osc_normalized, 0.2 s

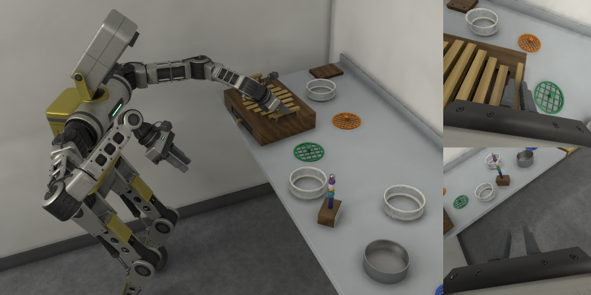R 440 -240 249, 67 6 -74, 9 -100 0, 26. L 663 278 123, 56 44 -71, 62 -78 0, 12. Base. Camera 906 -1291 1174, -25 75 -61, 96 25 -8

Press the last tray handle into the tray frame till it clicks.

[0.000, 0.000, 0.000, 0.000, 0.000, 0.000, 0.52, 0.006, 0.001, -0.028, 0.000, 0.000, 0.000, 1.00, 0.000, 0.000, 0.000]
